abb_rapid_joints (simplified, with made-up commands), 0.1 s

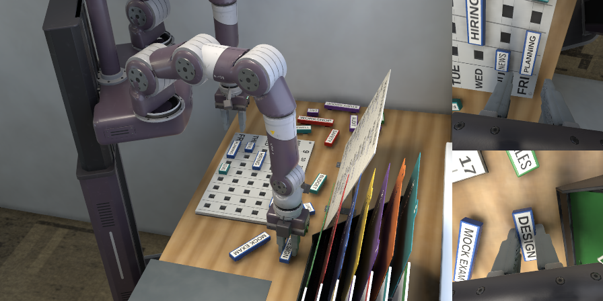R joints 43 67 6 102 1 5 76, 332 -439 11, 0 0 -100, 87 -49 0, 24. L joints -36 22 56 102 7 0 93, 270 39 77, 0 0 -100, -90 43 0, 42. Torso joints 816. Base. Camera 115 -1491 1106, 6 81 -59, 99 -14 -8
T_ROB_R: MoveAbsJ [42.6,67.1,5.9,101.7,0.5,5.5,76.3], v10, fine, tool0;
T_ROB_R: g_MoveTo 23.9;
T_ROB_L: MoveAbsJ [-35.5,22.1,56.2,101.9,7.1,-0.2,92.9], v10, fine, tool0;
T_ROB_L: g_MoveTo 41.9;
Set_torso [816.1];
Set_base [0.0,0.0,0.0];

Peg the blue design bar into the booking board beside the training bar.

T_ROB_R: MoveAbsJ [42.4,66.0,5.9,102.6,0.4,5.7,76.6], v50, fine, tool0;
T_ROB_R: g_MoveTo 0.0;
T_ROB_L: MoveAbsJ [-35.5,22.1,56.3,101.9,7.1,-0.2,92.9], v10, fine, tool0;
